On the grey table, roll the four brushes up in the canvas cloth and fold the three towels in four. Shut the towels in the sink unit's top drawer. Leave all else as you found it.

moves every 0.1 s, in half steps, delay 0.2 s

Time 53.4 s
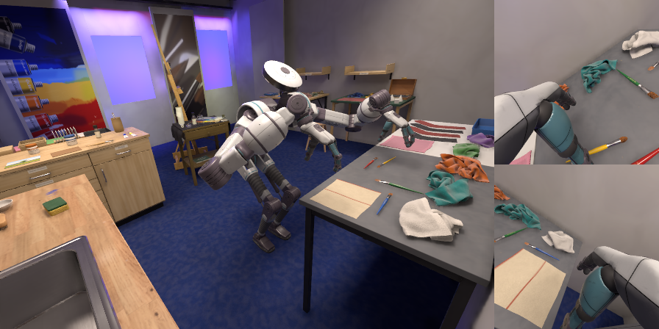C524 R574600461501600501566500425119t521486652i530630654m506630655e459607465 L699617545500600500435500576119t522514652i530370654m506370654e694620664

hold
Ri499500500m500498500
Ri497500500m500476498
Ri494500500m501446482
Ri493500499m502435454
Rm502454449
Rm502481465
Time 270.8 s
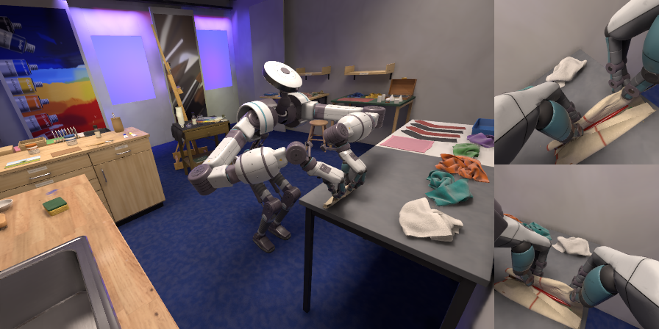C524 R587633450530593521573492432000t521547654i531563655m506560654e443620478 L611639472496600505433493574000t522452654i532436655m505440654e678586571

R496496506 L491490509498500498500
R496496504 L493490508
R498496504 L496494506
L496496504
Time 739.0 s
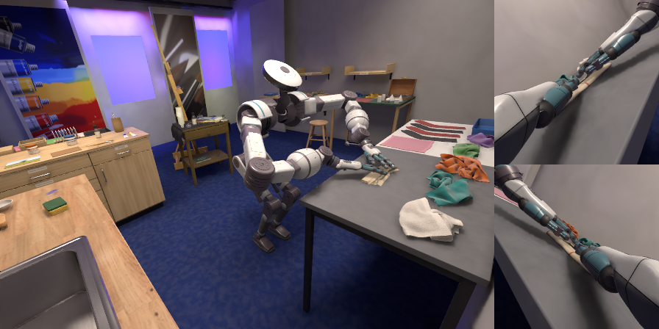C524 R642660513533594488588465469035t572628592i538677619m506690626e509603457 L679659544507594466482535592035t573372592i538323619m506310626e692579693

R501466480510500531500 L514466495532500506500e515464459
R501472482510500527500 L510474497528500506500
R501492492507500517500 L506494500518500503500
R498512498 L502510500
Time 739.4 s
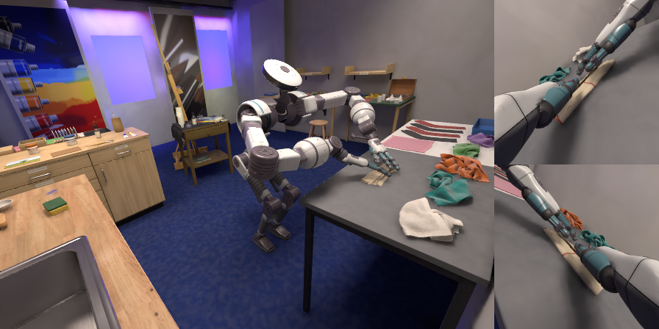C524 R642653509513599495593486467035t572628592i538677619m506690626e514590456 L682653544503599486482514597035t573372592i538323619m506310626e695571685

R498522502 L498520502
R498522502 L498520502
R500522502 L500522502
R500520500 L500520500
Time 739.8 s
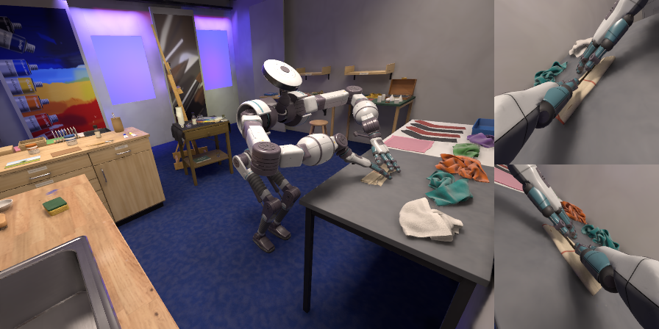C524 R641655509508600497594492467035t572628592i538677619m506690626e514590456 L682655544502600492482509598035t573372592i538323619m506310626e695571684

R500512500
hold
hold
hold
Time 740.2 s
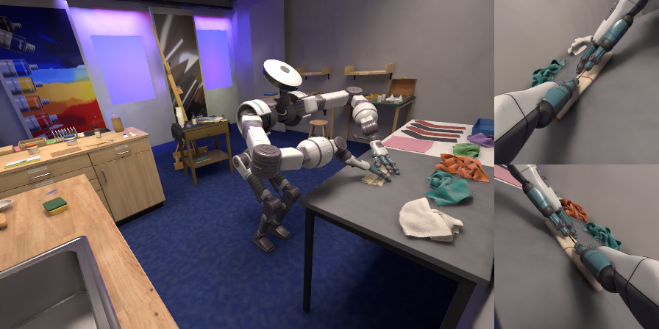C524 R641659509508600497594491467035t572628592i538677619m506690625e514593456 L682658544502600491482509598036t573372592i538323619m506309625e695572683

R500500498492500503500e516486499 L502502500503500492500
R500500498481500507500 L504500500505500482500e505492486
R500500498477500508500 L504500500506500476500
R500500498477500508500 L504498498506500476500
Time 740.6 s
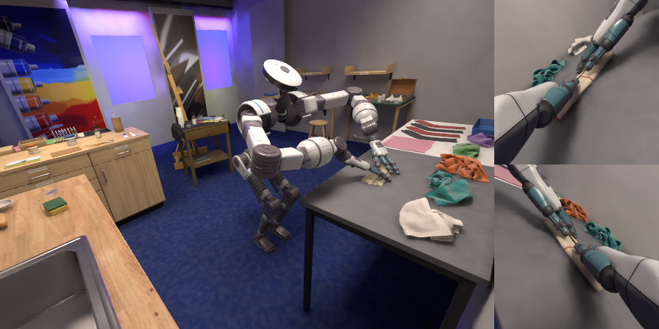C524 R641659509508600495594491467035t572628592i538677619m507690625e515592456 L682658544504600491482509598036t573372592i537323619m506310625e695573683

R502502494 L504500496
R507502492 L507500492
R507500490 L509500491
R507500490 L509500491
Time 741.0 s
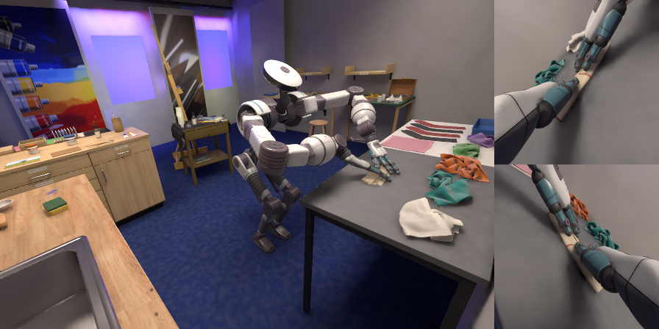C524 R641659507503598481594491468035t572628592i538677619m506690626e522589457 L684658544518598495483509598035t573372592i537323619m506310625e697572679

R509500491 L509500491500500498500
R509500491 L509500491
R509500491 L509500489
R507500490498500500500 L509500491
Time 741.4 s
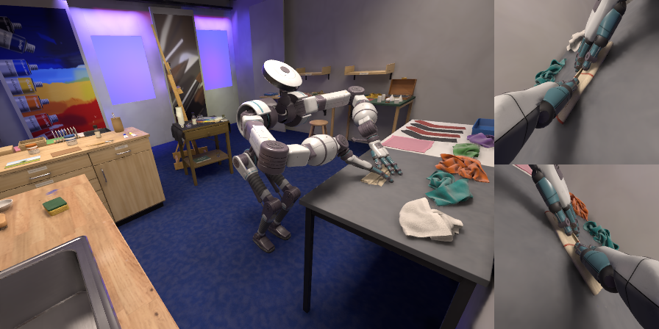C524 R643659505503598481594491468035t572628592i538677619m506690626e522589457 L686658542519598495483508598035t573372592i537323619m506310625e697571677

L504500494
hold
R500500500
hold
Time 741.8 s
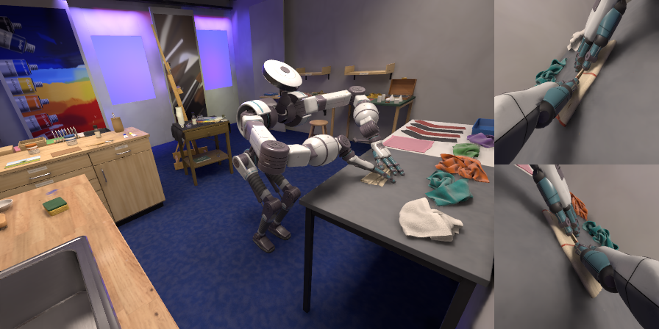C524 R644659504503598481594491468035t572628592i538677619m506690626e523589457 L687658540519598495483508598035t573372592i537323619m506310625e698571676

R500498500 L500498500
R500488500e502486500 L500488500
R500476500e500478498 L500476500
R500470500 L500470500
R498474504 L496474504498500502500
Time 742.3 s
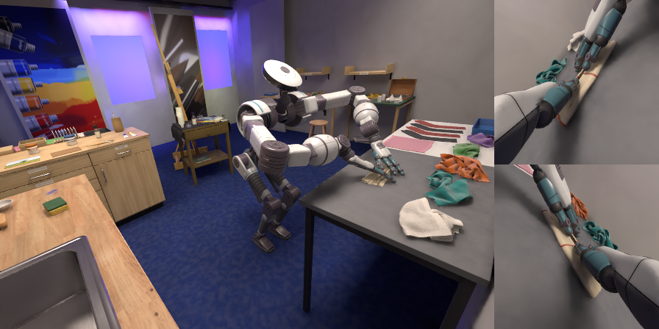C524 R644658504503598481594491468035t572628592i538677619m506690626e523588457 L687657540519598495483508598035t573372592i537323619m506310626e698571676

R489488519503500490500 L483490515490502503500
R477504536503498480500 L468508528481502507500e482528559
R470516548504498474500 L459518537475502506500e475538572
R470516550502498472500 L455516537473502508500e471538572
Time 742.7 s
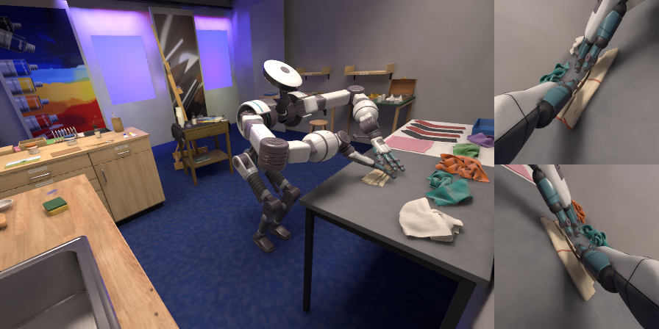C524 R643653506507598482594487468035t572628592i538677619m506690626e519589456 L685653542517598490484513598035t573372592i537323619m506310626e695573684

R470518550504498472500 L457520537473502508500e469536572
R472518550504498474500 L457520537473502508500
R470520550504498474500e465562508 L457520537473502508500
R472518548504498474500e467558510 L459520535475502506500
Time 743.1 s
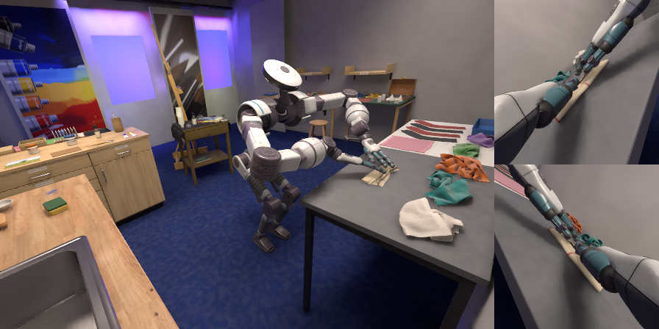C524 R638656516526595484590470469035t572628592i538677619m506690626e511601457 L676656549512595472484530594035t573372592i537323619m506310626e689580699

R482520531503498484500 L474522524486502505500
R493524514500498494500 L487524511
R500528504 L498524502
R500528502 L500526500
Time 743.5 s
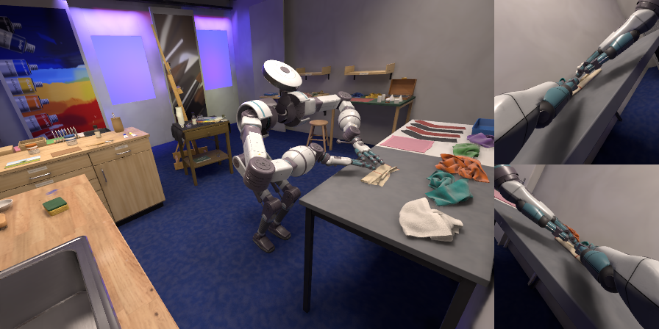C524 R634660524540591486585458470035t572628592i538677619m506690626e506610459 L669660555508591458484542589035t573372592i537323619m506310626e685584706

R498526502 L498522502500500500500
R498522502 L498520502
R502516496 L504514496
R509506491e504494498 L511506489
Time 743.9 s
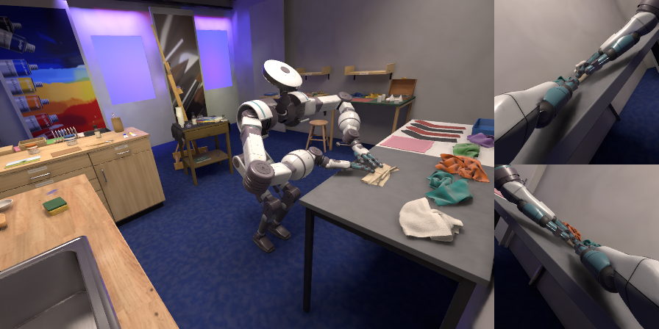C524 R634665525540591486585458470035t572628592i538677619m506690626e506613459 L668664555508591459484542589035t573372592i537323619m506310626e685585705

R513502487 L513502487
R513500487 L511502487m500502502
R511500487 L511500487
R511500485m500499501 L511500485m500502502
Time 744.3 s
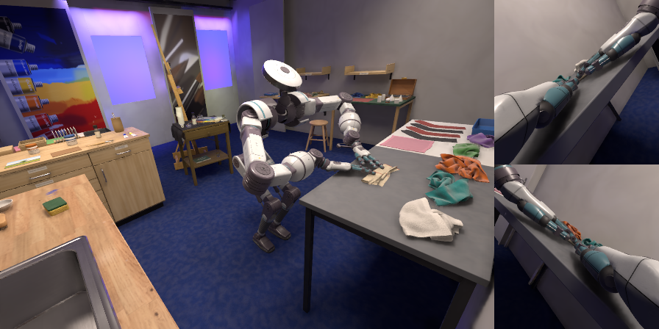C524 R635667523540590486585457470035t572628592i538677619m506690625e506613459 L670666553508591458484542589036t573372592i538322619m506309625e687585703

R511502485 L513502485
R511502487 L513502487
R511502487m500499501 L511502487i500501501
R513502487e506490498 L511502487e509494483
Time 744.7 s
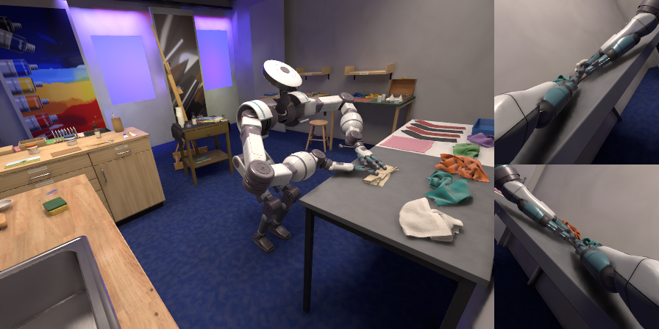C524 R637667520540590486585457470035t572628592i538678619m506690625e506613459 L672666550508591458484542589035t573372592i538322619m506311626e688585701

R513504485e506488498 L513504487i500502502m499500500e509492483
R513502487i500498502m500499501 L513502487
R507502492 L507504492
Ri500498503 Li499503503
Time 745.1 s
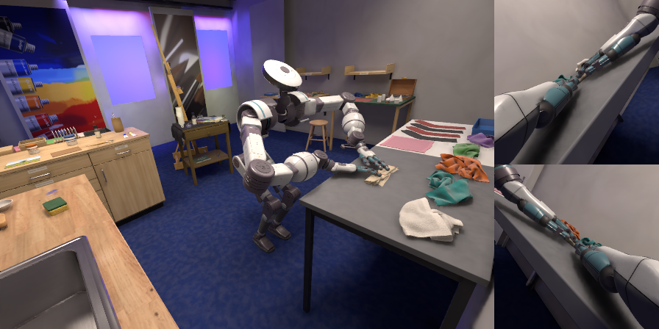C524 R640667518541590486585457470035t572628592i538678618m506689626e506611459 L674666548508590458484543589035t573372592i538322618m506311626e689585698

Ri500498503m500501499
hold
hold
Ri500497503 Li499502503
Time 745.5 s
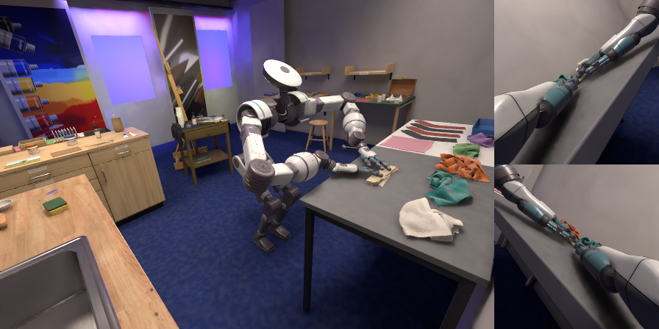C524 R640667517541590486585457470035t572628592i538678618m506689626e506611459 L675666547508590458484543589035t573372592i538322619m506310625e690585697

hold
R502492498i500497503 L502494500
R500482500 L500484500
R500474500 L500474500i500502503m500501501
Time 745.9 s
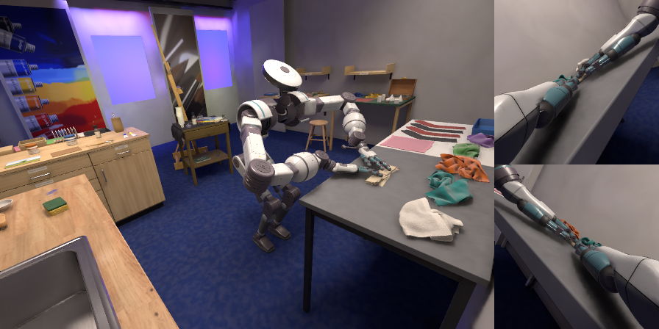C524 R640667517541590486585457470035t572628592i538678619m506690625e506611459 L675666547508590458484543589035t573372592i537322619m506310625e690585697

R500472502i500501499 L498472500i500499499m501500500
R493480508i500502498 L494480506
R487490513e502492498 L487494515m500499499
R485498517 L485502519
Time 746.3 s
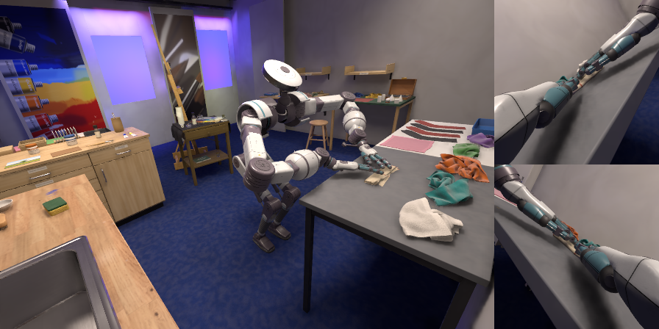C524 R640661517540591486585458470034t572628592i538676621m506690625e507608458 L675660547508591459484542589034t573372592i537324621m506311626e689583699

R485498519 L485504519i501500499
R489510515 L489510513
R496520506 L495520508
R500530502 L498524500
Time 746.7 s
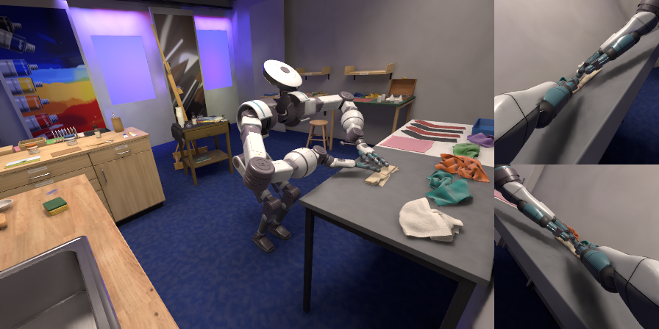C524 R637661520540591486585458470035t572628592i538677620m506690625e506608458 L672661550508591459484542589035t573372592i537323620m506310626e687583702

R500530500e500512504 L500526498
R504520494 L504518494
R509506489 L509506491
R511502487m500499501 L511500487m500501501
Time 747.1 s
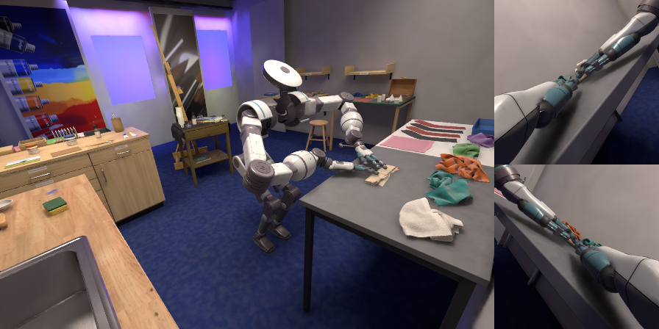C524 R637666521540591486586458470035t572628592i538677620m506690625e506612459 L672665551508591459484542589035t573372592i538323619m506310626e688585701

R513500485m500499501 L513500485
R513502485 L513502485
R513502487m500499502 L513502487
R511500487 L511500487i499500500
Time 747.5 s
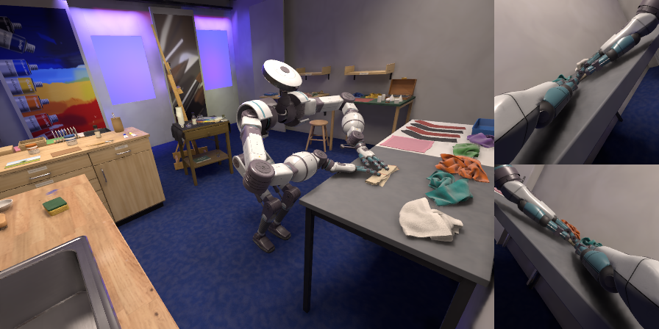C524 R639667518540590486585457470035t572628592i538677619m506690625e506612459 L674666548508591458484542589035t573372592i538323619m506310625e689585698

R511500485m500498502e506490498 L513500485e507492482
R513502485m500498502e506488496 L513502485i499500501m500501501
R513502485 L513502485
R513502487 L511502487
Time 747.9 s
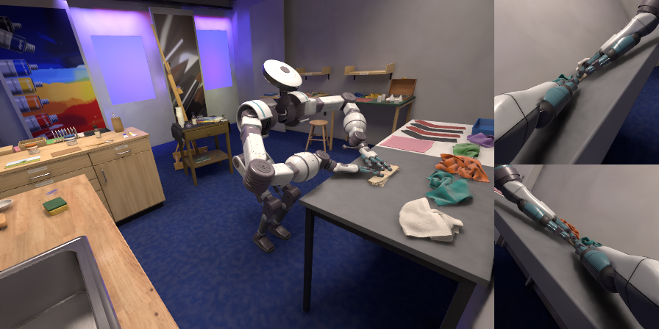C524 R642666515540590486585457470035t572628592i538677619m506690626e507610459 L677666545508591458484542589035t573372592i538323619m506310625e691584695

R511502487 L511502487
R509502491 L509504491
Li500502503
hold
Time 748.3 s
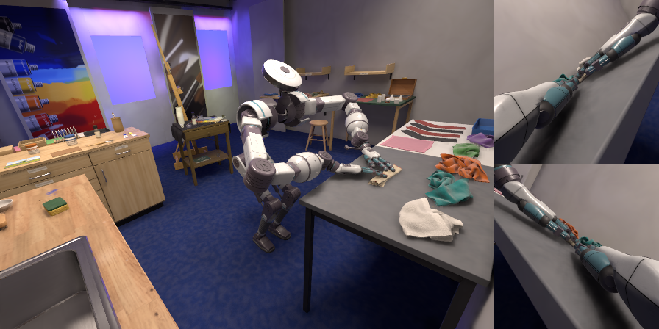C524 R644666513541590486585457470035t572628592i537678618m506690626e507610459 L679665543508590458484543589036t573372592i538321618m506311626e692584693

R500502500 Li500503503m500500501
Ri500498502 Li500501501
R500498500 L500498500i500501501
R500488500m499498501 L500488500i500503503
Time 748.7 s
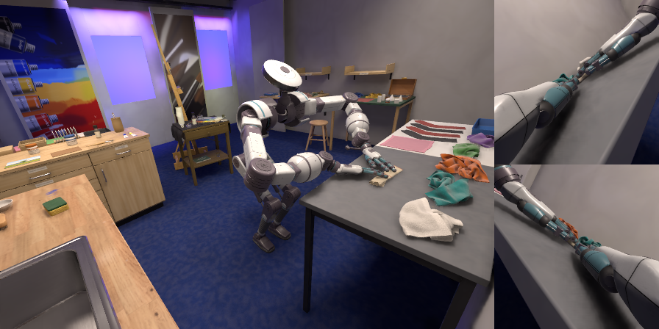C524 R644666512541590486585457470035t572628592i537678618m506690626e508610459 L679666542508590458484543589036t573372592i538322619m506310625e692584693

R500478500 L500476500
R500470500m500501499 L498470500i500501501
R498474504i500501499e502478494 L496474504i500499498
R489486511 L489488511
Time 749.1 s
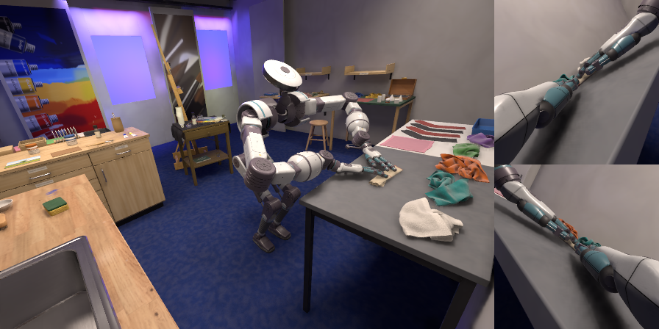C524 R644664512540591486585457470033t572628592i537676620m506688627e508609458 L679663542508591458483542589034t573372592i538324621m506310626e692583693

R482496521 L485500519i500499499
R480500525 L480504523
R482504521 L482506521
R489516511 L489514511
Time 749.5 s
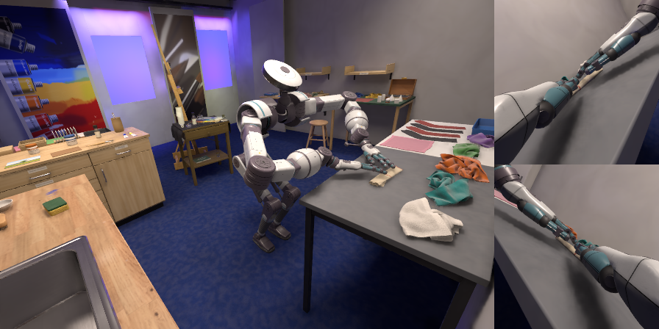C524 R642661515540591486585458470035t572628592i537677619m506689626e507607458 L677660545508591459484542589035t573372592i538323619m506310626e690583697

R498526502e502510502 L498522504
R502528500 L500528500
R502524498 L502522496e507500488
R507512492 L507512492
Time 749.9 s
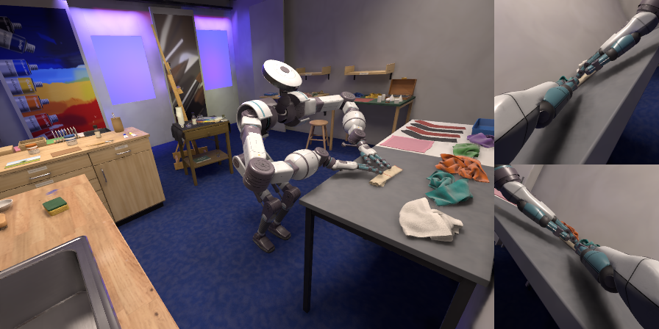C524 R640663517540591486585457470035t572628592i537677619m506689626e507609458 L675663547508591459484542589035t573372592i538323620m506310626e689584698

R509504489 L511502489m500501500
R511500487 L511502487
R513500487 L513500485
R513500485 L513500487
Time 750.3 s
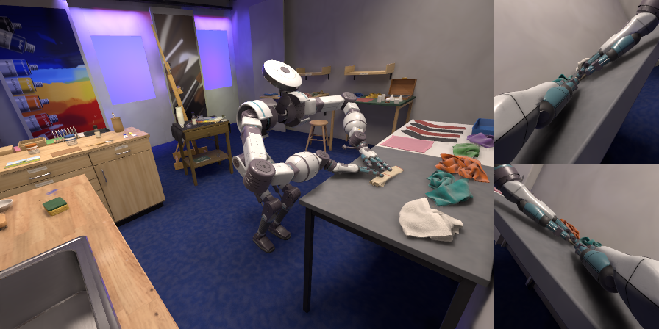C524 R641667516540591486585458470035t572628592i537677619m506690625e507610459 L676666545508591458484542589035t573372592i538323620m506310626e691584695

R511502485 L511500487
R511502485e504490498 L511502487
R511502487 L511502485m500501502
R513500487 L513502485
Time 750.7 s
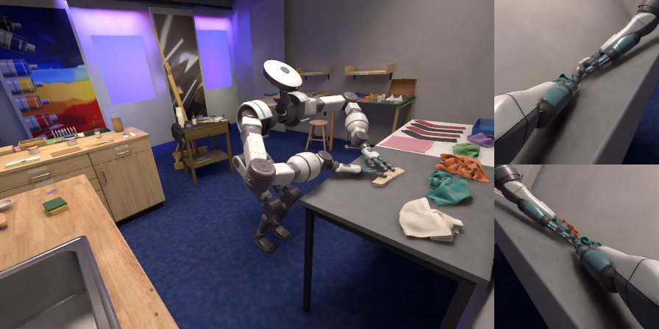C524 R644666513540590486585457470035t572628592i537677619m506690625e507610459 L679665543508591458484542589035t573372592i538323620m507310624e692584693

R513500487m500499501 L513502487m499502503
R513502485 L513502487
R511502487 L511500489
L505502492
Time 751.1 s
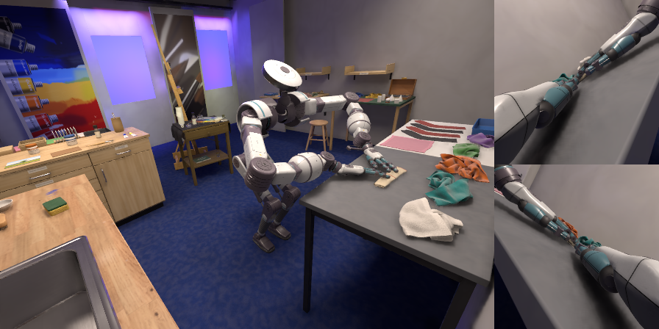C524 R646666510540590486585457470035t572628592i537677619m507690625e508609458 L681666540508591458484542589035t573372592i538323619m506310625e693584690

Lm500501501
Ri500499502 L500502500m501500500
Lm501500499
Ri500498502
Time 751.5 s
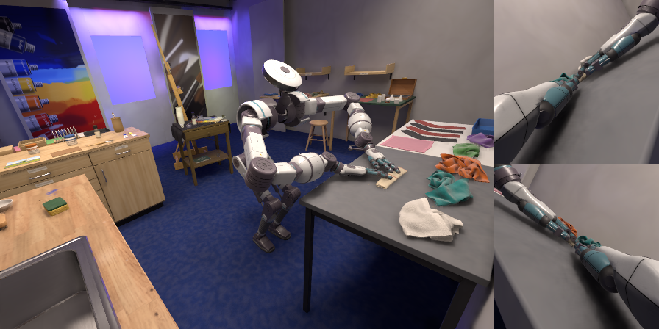C524 R647666509540590486585457470035t572628592i538678618m507689626e508609458 L682666538508590458484543589035t573372592i538322619m506311627e693584689

hold
Li499501502m500499500
Li499502502
hold
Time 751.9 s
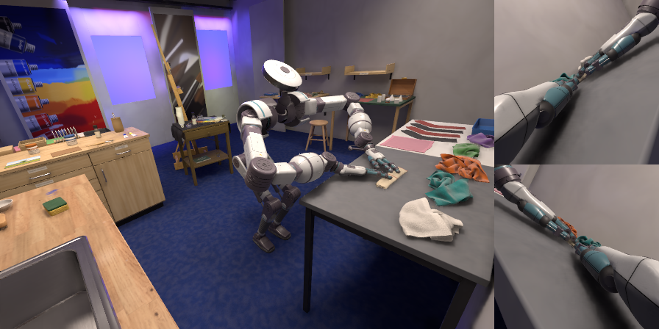C524 R647666509541590486585457470035t572628592i538678619m507689626e508609458 L682666539508591458484542589035t573372592i538322618m507311626e693584689

Ri500498502 L500502498
Lm500500499
Lm500499499
R500492500i500498502 L500494500i500502502m500500499
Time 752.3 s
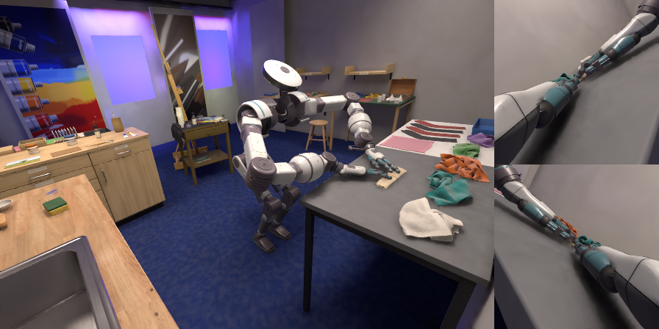C524 R647666509541590486585457470035t572628592i538677619m507689626e508609458 L682666539508590458484543589035t573372592i537323619m506310626e693584689

R498476500e504478496 L500480502m500501501
R498466502i499499502e504472494 L500470502i500501502
R498462504i500501500e502474494 L498466502i500499499
R500474502i500501499 L498478502
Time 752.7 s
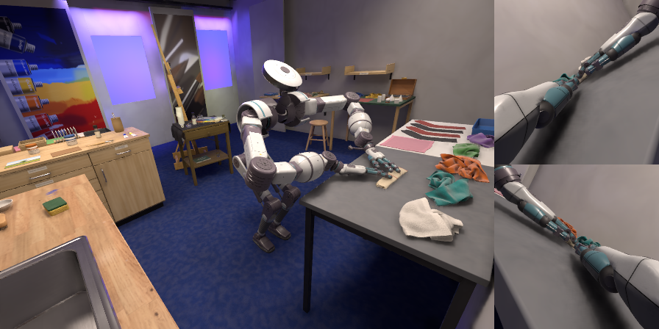C524 R647663509540590486585457470034t572628592i538676621m507689626e509606458 L682663539508591458484542589034t573372592i537324621m507310626e693582690

R500488500i500501499 L500490500
hold
hold
hold
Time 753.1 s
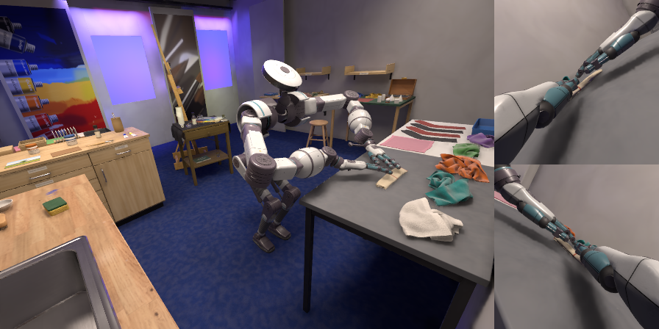C524 R647659509540591486585458470035t572628592i538677620m507689626e509604457 L682659539508591459484542589035t573372592i537323620m507311626e693581691

hold
L500498500
L500498500
hold
hold
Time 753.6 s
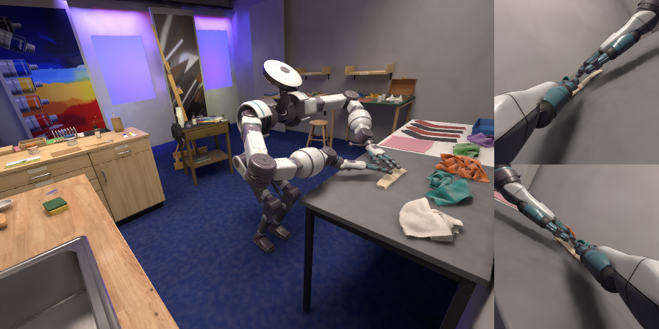C524 R647659509540591486585458470035t572628592i538677620m507689626e509604457 L682659539508591459483542589035t573372592i537323620m507311626e693581691

R502510496 L502508498
R506518494 L504516494
R507524492 L507522492
R507524492 L507524492
R507524492e502508502 L507522492
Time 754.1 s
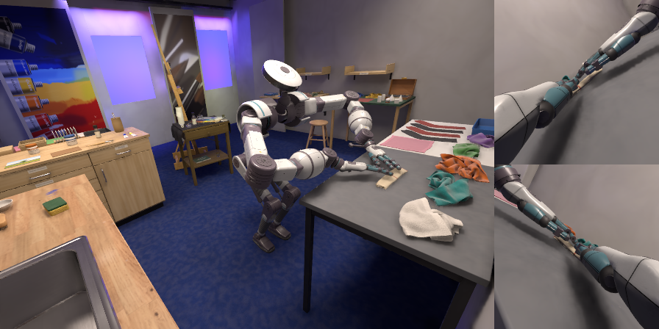C524 R648661508540591486585458470035t572628592i538677620m507689626e509605458 L683661538508591459483542589035t573372592i537323619m507311626e693581690

R504522494 L504520494
R500514500 L500512502
R493506508 L491506509
R489502513 L489502513i501501502
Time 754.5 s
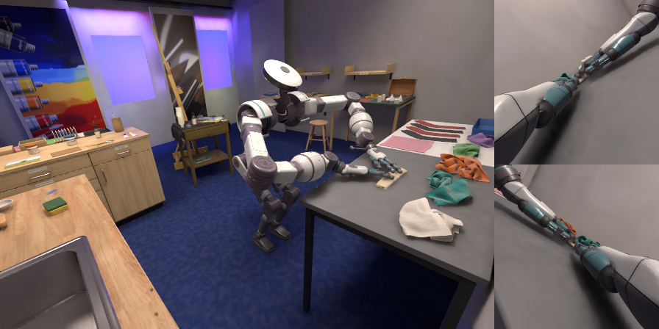C524 R649666507540591486585458470035t572628592i538678618m507689626e509607458 L684665537508591459484542589035t573372592i537322618m507310626e694583687

R489502513i500498502 L489500513
R489500511 L489500511
R491498511i500498501 L489498511i500502502
R493486508 L493488508e498488506
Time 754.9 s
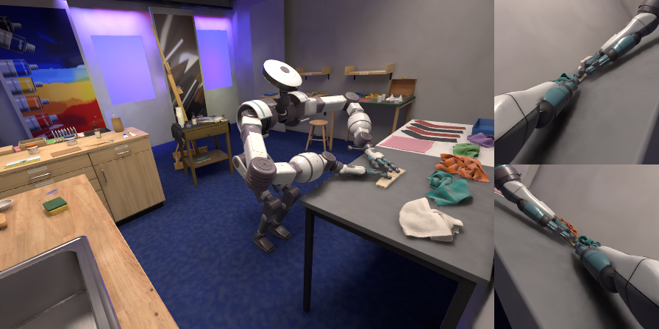C524 R647666509540590486585457470035t572628592i537678619m506689626e508609458 L682665539508591458483542589035t573372592i538322619m507310626e693584690

R498474504i500501499e504478494 L498476504
R500464500 L500470500
R500462498502500502500 L500468498i500499499
R499452482503504510500 L507456492510496503500
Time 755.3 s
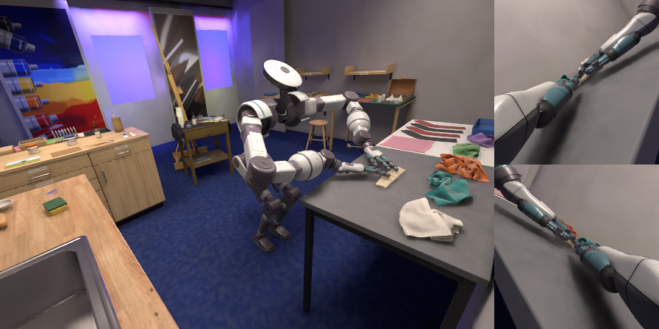C524 R646663511540590486585457470035t572628592i538677619m506689626e508607458 L680662541508591458483542589034t573372592i538324620m507310626e692582691

R496442466507508517500e505426488 L513446489518492505500e509462481
R497436458511510521500e503412486 L513442485524490506500e512456473
R495436458510510523500 L513444487524490506500e512460469
R497434458510508523500e502450496 L513442487524492508500e510462467
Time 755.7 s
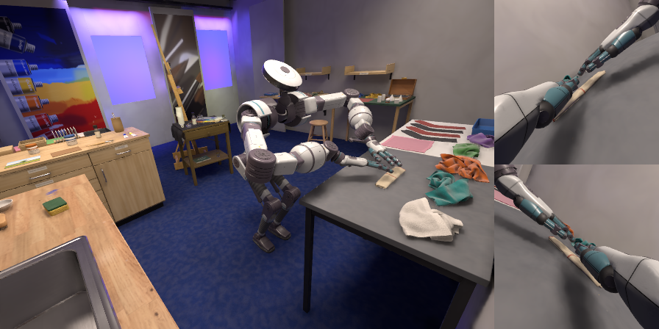C524 R644651505531595489587467464035t572628592i538677619m506689626e509593456 L683651539507595468478533592035t573372592i538323619m507310626e693575689

R497434458508508523500e504426496 L515442487524492508500e513462465
R495438458510510523500e506416498 L513442487526490506500e513466459
R497432458508510523500e510416503 L515442487524490506500e509470459
R497436458510510523500 L513444487524490508500
